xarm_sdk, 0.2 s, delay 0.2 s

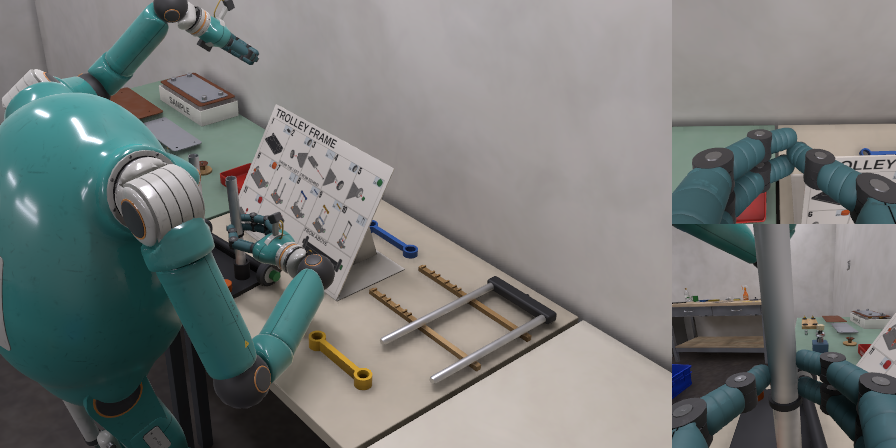R 306 22 902, -7 100 1, 100 7 2, 16, tips 0 -17 146, 12 16 147, -12 16 147. L 542 298 1139, 77 -9 -63, -11 -99 1, 0, tips 0 11 143, 12 1 145, -12 1 145. Base. Camera -503 -1274 1823, 54 66 -52, 77 -64 -1
right.set_servo_cartesian([305.9, 22.0, 902.2, 70.9, -88.9, -156.8])
right.set_gripper_position(110)
right.move_thumb(0.0, -17.5, 145.7)
right.move_index(11.5, 15.7, 146.6)
right.move_middle(-11.5, 16.2, 146.9)
left.set_servo_cartesian([542.4, 297.9, 1139.1, 179.3, -50.6, -5.8])
left.set_gripper_position(0)
left.move_thumb(0.0, 10.6, 143.4)
left.move_index(11.5, 1.2, 144.7)
left.move_middle(-11.5, 1.2, 144.8)
base.move(0.0, 0.0, 0.0)

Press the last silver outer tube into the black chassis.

right.set_servo_cartesian([305.8, 21.9, 901.5, 74.0, -89.0, -159.9])
right.set_gripper_position(182)
right.move_thumb(0.0, -24.1, 145.8)
right.move_index(11.5, 22.3, 146.9)
right.move_middle(-11.5, 22.8, 147.1)
left.set_servo_cartesian([542.4, 297.9, 1139.3, 179.3, -50.6, -5.8])
left.move_thumb(0.0, 4.4, 140.4)
left.move_index(11.5, 6.0, 141.6)
left.move_middle(-11.5, 6.0, 141.7)
